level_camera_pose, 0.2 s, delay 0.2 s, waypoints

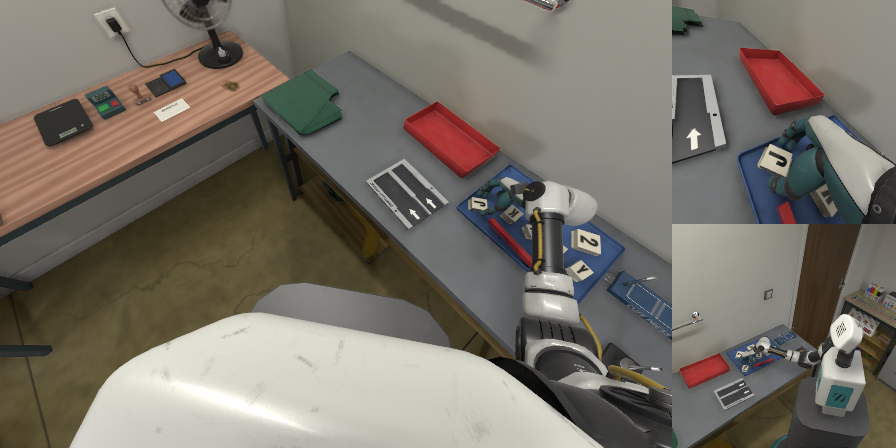R 438 650 394, -33 94 7, 21 0 98, 50, tips 15 14 125, 23 80 125, 6 80 126, -10 40 66, -21 40 60. Base. Head 10 62. Camera 683, -1 90 45, 100 1 0
R610663348467594507521500598050t500500500i500500500m500500500r500500500l500500500 B500500500 E500500

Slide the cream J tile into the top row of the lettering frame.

R610665348467594508522499598050t500499499m500501500r499500500
